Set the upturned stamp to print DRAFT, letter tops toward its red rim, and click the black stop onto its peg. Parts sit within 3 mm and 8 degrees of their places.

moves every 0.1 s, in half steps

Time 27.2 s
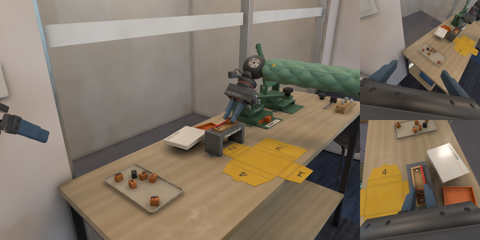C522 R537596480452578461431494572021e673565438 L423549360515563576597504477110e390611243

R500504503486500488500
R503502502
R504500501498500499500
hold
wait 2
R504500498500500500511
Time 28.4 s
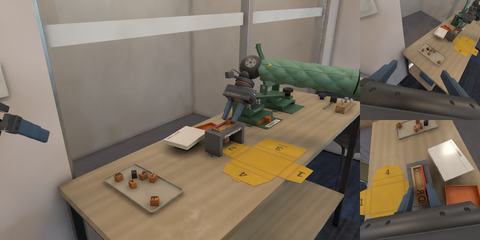C522 R537596480455578457431500572032e670565439 L423549360515563576597504477110e390611243

R483448486e476478510
R458444466
R435448447
R422464438501502498500
R417474434500504500500
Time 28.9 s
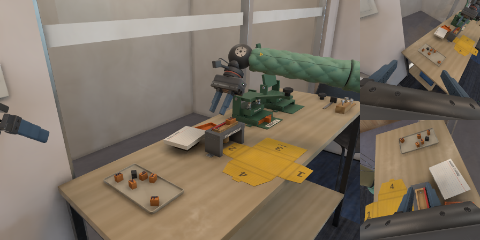C522 R525585471456579457431500572032e663560442 L423549360515563576597504477110e391611242

R413482432500506500500e441494517
R416490431500506500500e440492516
R415494430500506500500e434492514
R415498433500506500500
R412502431502506501500
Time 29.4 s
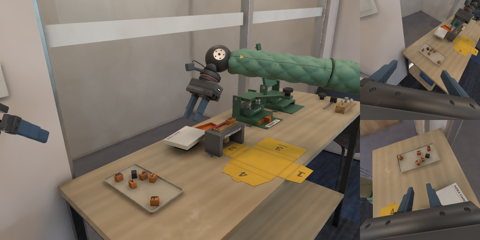C522 R499583452454579460435500576032e649557445 L423549360515563576597504477110e391611243

R415508433502506501500
R416512431500506500500e426502512
R418516433500506500500e425500509
R418520433500506500500e419500507
R419530434500506500500
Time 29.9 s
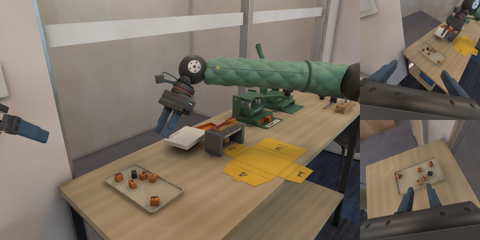C522 R479587436452580463439500579032e631556448 L423549360515563576597504477110e391611242

R420536436502506501500
R425546440
R431558445500502500500
R448564456500502500500
R465564470
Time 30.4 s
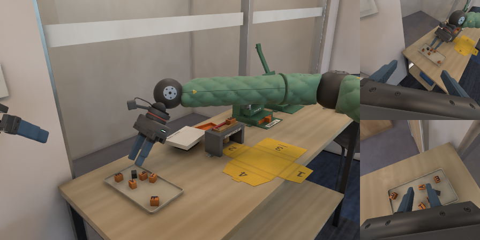C522 R459603421451580465441500581032e613561448 L422549360515563576597504477110e390610243

R483556486e475530497
R495544494
R501524498
hold
hold
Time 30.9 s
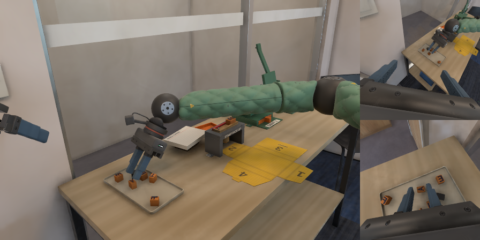C522 R457611420451580465442500581032e611566448 L423549360515563576597504477110e390611243

hold
hold
R503498500
R504498501
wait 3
R501506498500502500500
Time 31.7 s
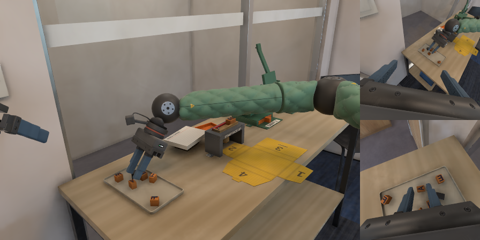C522 R458612420451580465442500581032e611566448 L423549360515563576597504477110e390611243

R500516497
R499520494
R498518496
R498512496
R500506497
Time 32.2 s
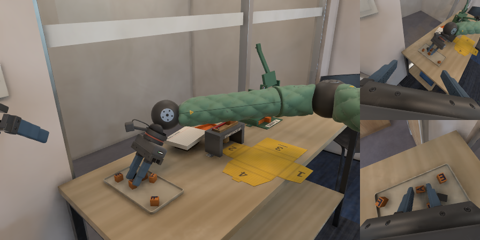C522 R457617419451580465442500582032e610568447 L423549360515563576597504477110e390611243

hold
hold
hold
R503496500500500500468
hold
hold
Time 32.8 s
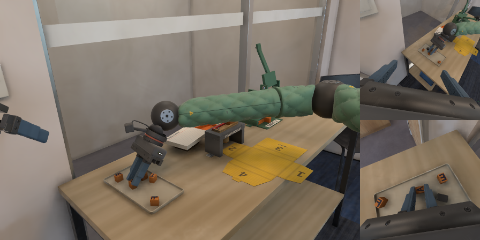C522 R457617419451580465442500582021e610568447 L423549360515563576597504477110e390611243

hold
R503486500
R503464500
R508438503499504502500
R518416513500510500500
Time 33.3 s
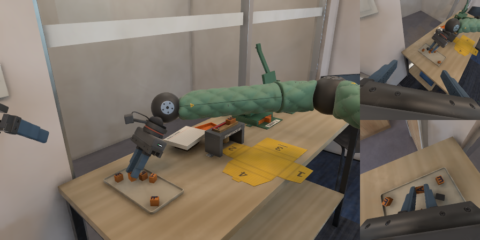C522 R457610419450580465443500582021e611565448 L423549360515563576597504477110e390611243

R533412523498526499500e534448504
R543418533498546499500e552434502
R551438538496562499500
R552452541496568499500
R550462540496570499500
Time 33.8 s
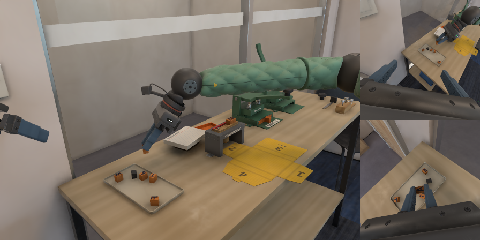C522 R468592429440580490488503599021e626549448 L423549360515563576597504477110e390611243

R548470539496572499500
R550474537496572499500
R550476537497574500500
R551480536496572502500e511474495
R550482537496574502500e502476497
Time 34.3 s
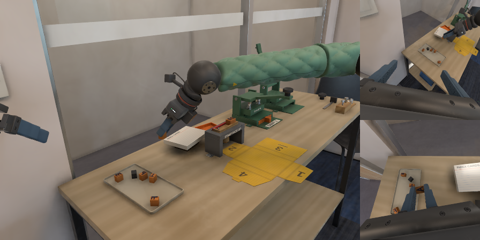C522 R481586439444579526550507586021e635538446 L423549360515563576597504477110e390611243

R548486536496572502500e494482498
R549488534496574502500e484484499
R549488534496572502500e477484498
R552488534498574503500e476486500
R552490534498574503500e468488500
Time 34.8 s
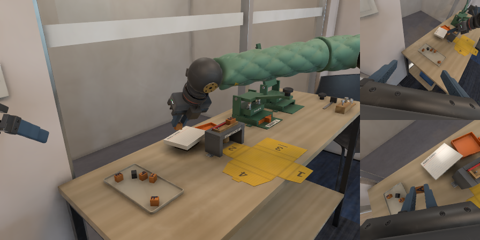C522 R493584448469579553592511538021e634533445 L423549360515563576597504477110e390611243

R552490534498574503500
R554494535499572502500
R556496535500574503500
R558496536500574503500e472500502
R561498538500574503500e474500502
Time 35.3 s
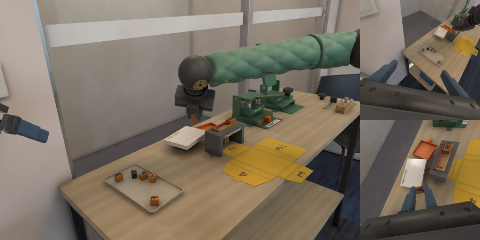C522 R506582457501579562597515480021e629531445 L423549360515563576597504477110e390611243

R563500539500570503500e482484497
R571504542500570503500e488452489
R574504547500560503500e502448487
R580508554502544501500e525478493
R576520551500524500500
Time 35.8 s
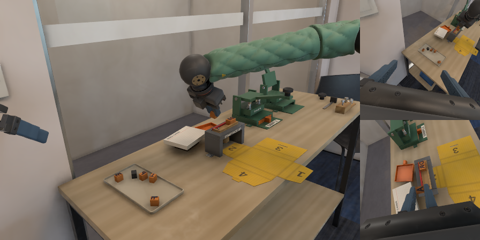C522 R525584470533578553570517431021e632522443 L423549360515563576597504477110e390611243

R565530546500510500500
R544534531
R522530513
R506520502
R501510498
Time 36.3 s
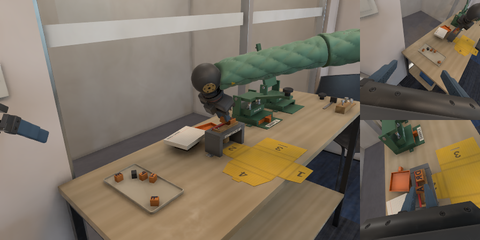C522 R533592476534579552569517429021e639527443 L423549360515563576597504477110e390611243

hold
hold
hold
R510502507
R517506514
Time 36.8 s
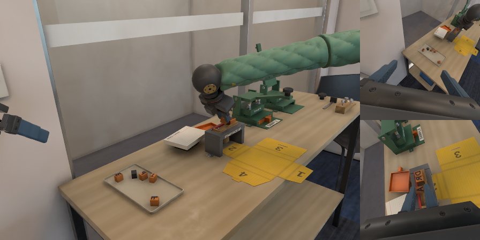C522 R534593477534579552569517429021e640528443 L423549360515563576597504477110e390611243

R518508515
R515506510
R511506505
R506506502
R506504499
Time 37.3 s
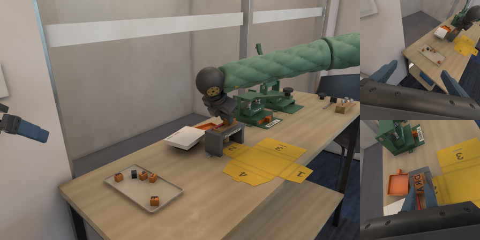C522 R536595479534579552569517429021e642529443 L423549360515563576597504477110e390611243

R505500496
R505500496495500497500e482496502
R502502497488500489500e471496504
R500504500483500486500
R500506503483500483500e456490503
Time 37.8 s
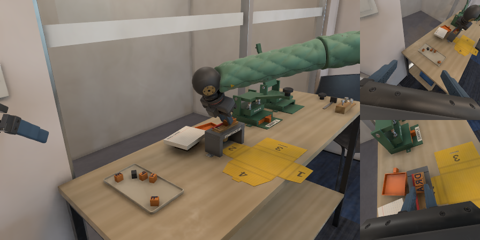C522 R536597479539580545570506429021e639528444 L422549360515563576597504477110e390611243

R504504505488500489500e461478500
R505500503495500494500
R506500502e483494500
Re484500501
hold
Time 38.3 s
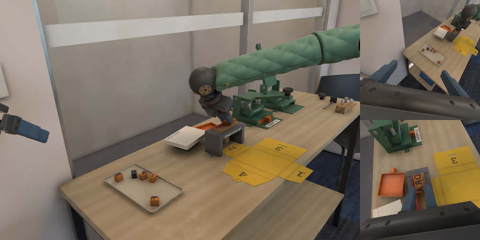C522 R536597480543580542570500429021e636524443 L423549360515563576597504477110e390611243

hold
R503498500
hold
hold
hold
R503498500500500500511
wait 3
R501490498
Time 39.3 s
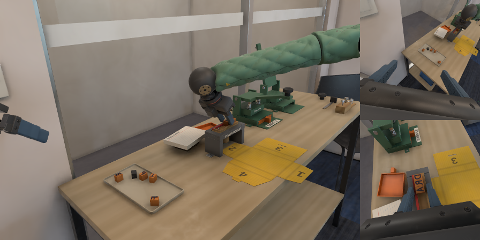C522 R536597480543580542570500429032e635524443 L423549360515563576597504477110e390611243

R502472497
R495454487
R478446462e465448487
R458448438500498500500e447438485
R445456422500490500500e442454489
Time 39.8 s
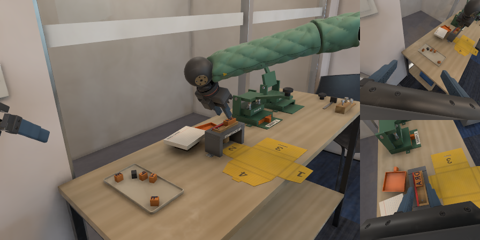C522 R531587473543580543570500429032e631514440 L423549360515563576597504477110e390611243

R441474420500484500500e446480496
R441482420499478502500e446486496
R443490421499476502500
R443494418500474500500
R443494418500474500500
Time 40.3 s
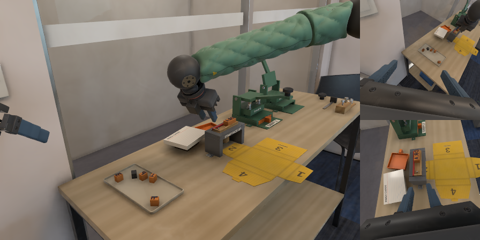C522 R516583452534580550583500444032e619509439 L423549360515563576597504477110e390611243

R443498421500472500500
R445502422499472502500e440496495
R445506425499472502500e441494493
R445510422500472500500
R445514422500472500500
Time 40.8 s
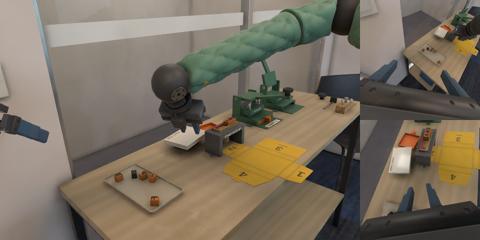C522 R500584432520580557594500466032e605506437 L423549360515563576597504477110e390611243

R445516422499472502500
R443520421499474502500
R443528421500476500500e422514489
R445534422500478500500e417516486
R447542426499482502500e417526486
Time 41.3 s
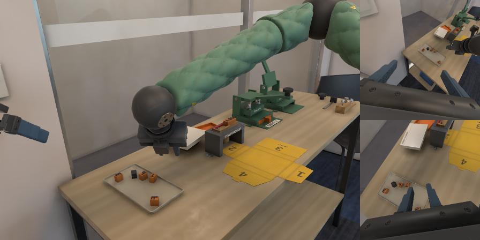C522 R485591411507580560599500489032e587508434 L423549360515563576597504477110e390610243

R452554432499488502500e416536487
R461564444
R473564462500498500500
R487560476
R497544490
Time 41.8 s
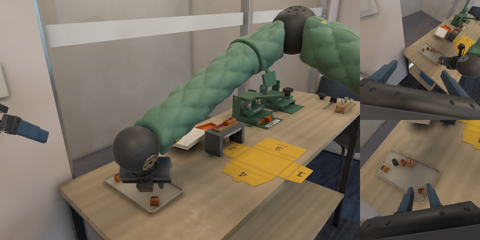C522 R475607399504580560600500494032e571517432 L422549360515563576597504477110e390610243

R502526497
R502510497
hold
R501498498
hold
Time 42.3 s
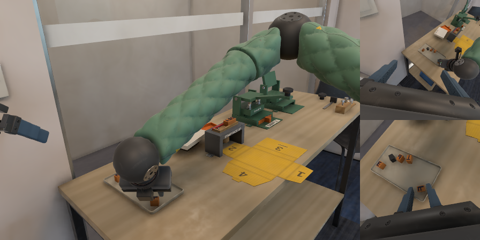C522 R475611398503580560600500494032e569520432 L423549360515563576597504477110e390610243

R503502502
R502510504500502500500
R502518504
R502520504
R502516504
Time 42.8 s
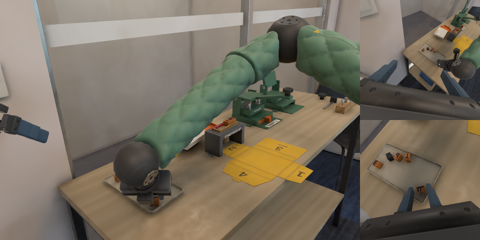C522 R475615399504580560600500493032e569522432 L423549360515563576597504477110e390610243

R502510504e493510500
R502506501e493508500
Re493510500
R503498500
hold
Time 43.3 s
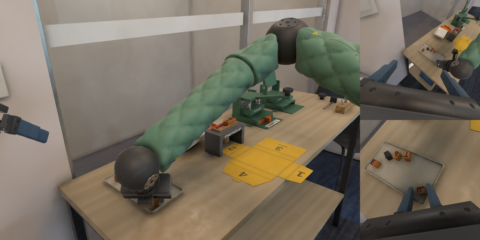C522 R475617400504580560600500493032e568523432 L423549360515563576597504477110e390610243

hold
R503496500500500500468
hold
hold
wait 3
R503490500
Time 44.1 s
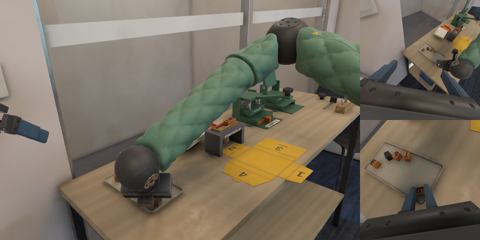C522 R475617400504580560600500493021e569523432 L423549360515563576597504477110e390610243

R503470500
R505444503499502502500
R512418514e528460498
R525408527499506502500e543454501
R538412546500514503500e559458507
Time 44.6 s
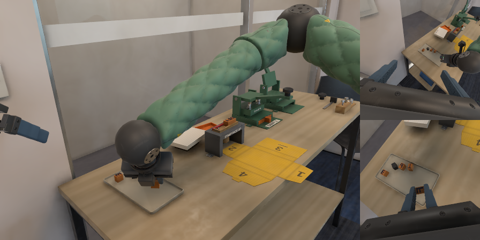C522 R477602403505580559600501491021e576514432 L423549360515563576597504477110e390610243

R550428562502520504500
R557440572501524506500
R559452573501526506500
R559462573503528507500
R559468573503530507500e556496510
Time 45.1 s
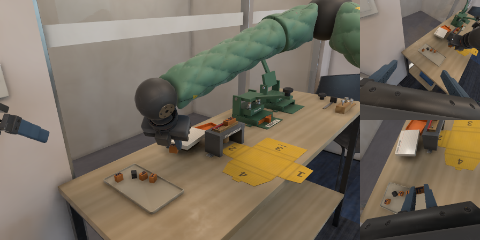C522 R491588421513580558595506470021e596508436 L423549360515563576597504477110e390610243

R559474573503530507500
R561478577504532505500
R562484578504532505500
R562488578505530506500
R565490582505530506500e551510507
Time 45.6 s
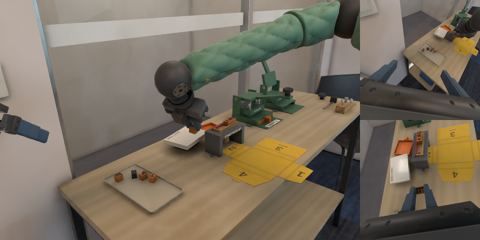C522 R504583439524580555585511448021e612509439 L423549360515563576597504477110e390610243

R565494582504528505500e550510506
R566498583504526505500e549516507
R566504583505520503500e550522508
R568510584503514502500e549524507
R561518580502508501500e544526507
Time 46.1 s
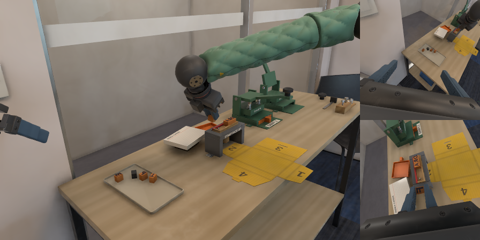C522 R522584463533579552570517430021e628512440 L423549360515563576597504477110e390611243

R552526566e534526507
R537532545
R520530524
R507524507
R503512500
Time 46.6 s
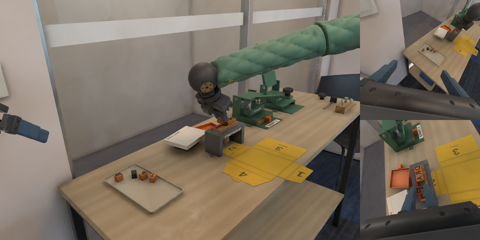C522 R530592474533579551569517429021e635517441 L423549360515563576597504477110e390611243

hold
hold
hold
R510502507
R515506513
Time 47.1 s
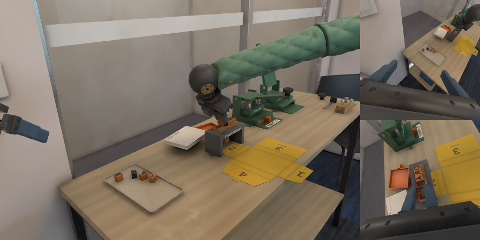C522 R530592474533579552569517430021e636517441 L423549360515563576597504477110e390611243

R517508514
R513506509
R509506504
R506506502
R507504497
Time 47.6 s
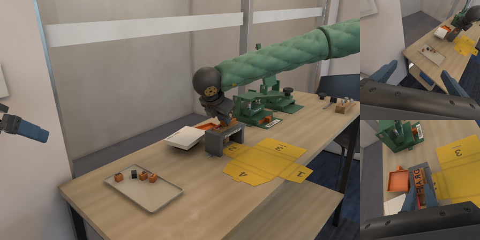C522 R533595477533579552569517430021e638519441 L423549360515563576597504477110e390611243

R506500495500502500500
R505500496496502495500
R503502500488500489500
R500504503483500486500
R500506503484500484500
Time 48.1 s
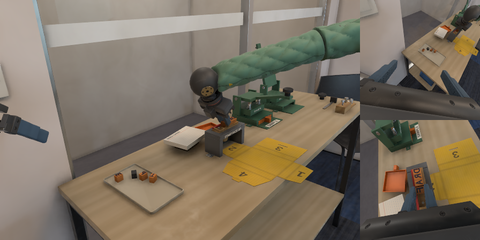C522 R533596476538580546569508428021e635519442 L423549360515563576597504477110e390611243

R503504502489500488500
R505502503
R506500502498500499500
hold
hold
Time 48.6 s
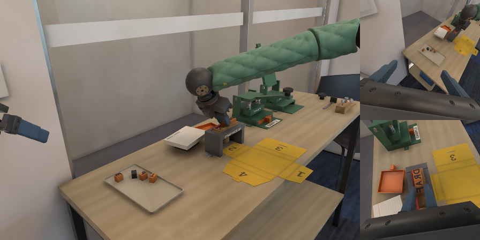C522 R534597477543580542570500428021e632520442 L423549360515563576597504477110e390611243

hold
R503498500
hold
hold
hold
R501498498500500500511
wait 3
R503496500
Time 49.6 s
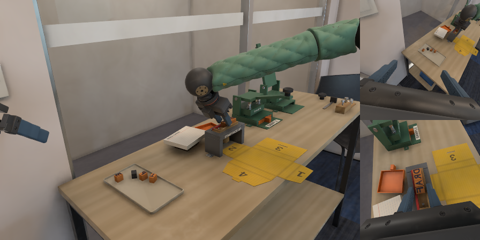C522 R533597477543580542570500428032e632520442 L423549360515563576597504477110e390611243

R504480498
R501462496
R479446481499494502500
R454440461500484500500
R437452446501466498500
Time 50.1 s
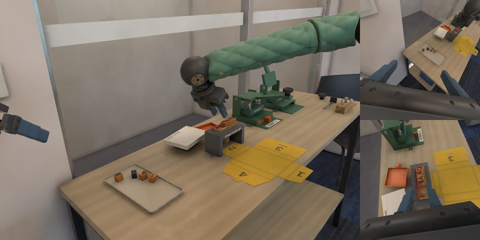C522 R527586472540580545575500434032e630515441 L423549360515563576597504477110e390611243

R430468439501448498500e463476494
R431482442503436500500e475482494
R436486445502432501500e485492497
R439496447502430501500e496500499
R440498450502428501500e499506502
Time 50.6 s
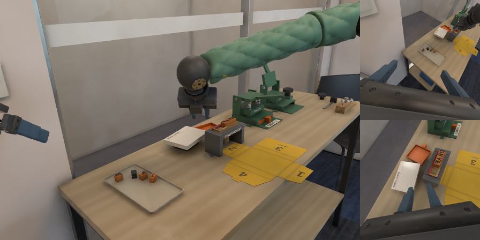C522 R509583457508579561599500487032e627510439 L423549360515563576597504477110e390611243

R441502451502428501500e507512505
R441504451502428501500e510516507
R444508451502428501500e511522508
R444510451503428502500e511526508
R442516450502428504500e510530510
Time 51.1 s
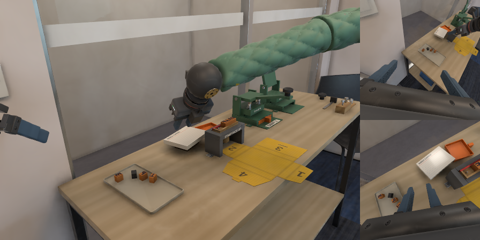C522 R493585444469577555587500550032e630513440 L423549360515563576597504477110e390611243

R441520449500428503500e504536512
R440528446500428503500e495540514
R439538445500432503500e487542515
R440554446500442503500e467546516
R445568449500456503500e452548515
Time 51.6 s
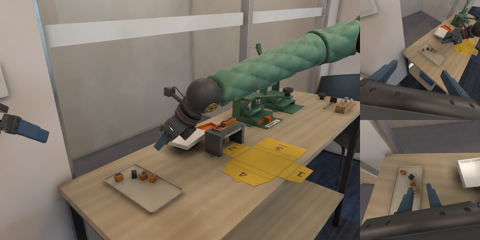C522 R477596431442576530545500589032e629521443 L423549360515563576597504477110e390611243

R459574461499474502500
R476570476
R491554489
R499540494e478530507
R501520498
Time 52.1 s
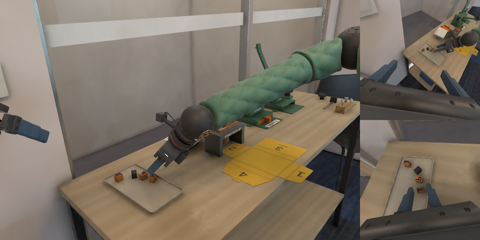C522 R472611426440576525539500592032e621531445 L423549360515563576597504477110e390610243

hold
hold
hold
R500508500
R497516500500502500500
R496520499
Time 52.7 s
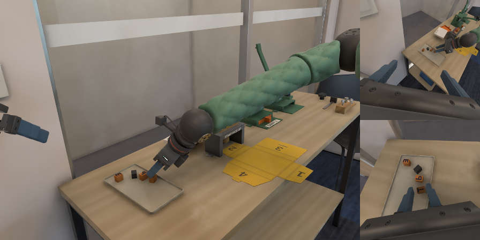C522 R471613426440576525539500592032e620533446 L423549360515563576597504477110e390611243

R497518500
R499512502
R502506501
R502502501
hold
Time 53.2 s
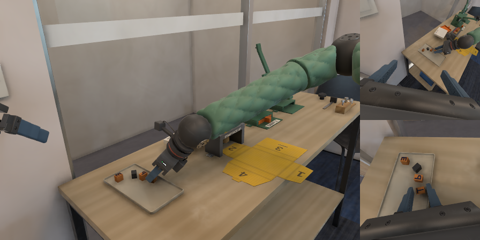C522 R470617427440576525540500592032e619536446 L423549360515563576597504477110e390610243

hold
R501496498
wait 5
R502496497502500501468
hold
R501498498500500500500
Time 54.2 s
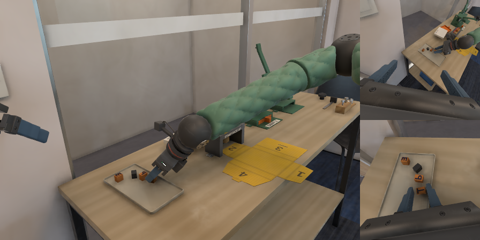C522 R470617426440576526540500592031e618536446 L423549360515563576597504477110e390610243

hold
R503498500
hold
R503486500e494492498
R503466500e498476496
R508438503500506500500e505462493
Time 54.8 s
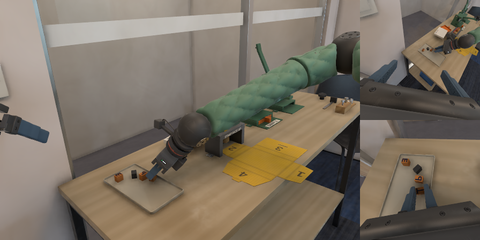C522 R470614426440576526540500592021e619533446 L423549360515563576597504477110e390611243

R516414509499514502500e511456491
R528408520497530500500e514456490
R540416530496548502500e511462491
R548430539496562502500e503468492
R552446541497568505500e497472493
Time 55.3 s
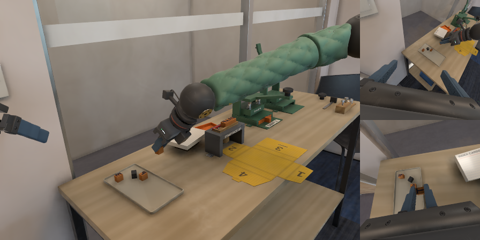C522 R478594433450576541567503574021e623522443 L423549360515563576597504477110e390611243

R555456544497570505500e490478493
R556466542497570505500e486484495
R558470543499572504500e476486496
R557474540499572504500e475488497
R559480541499572504500e475492497
